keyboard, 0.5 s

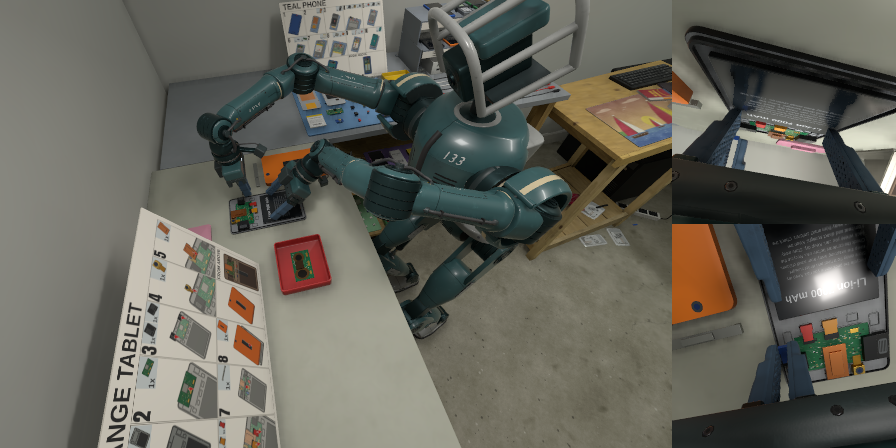R -262 625 609, 10 99 3, 25 0 -97, 9. L -184 642 574, -72 66 -20, 26 0 -97, 86. Base. Camera 1516, -1 79 61, 100 1 0

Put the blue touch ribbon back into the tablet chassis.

R> d28 f14 s66 k1 j5 x9
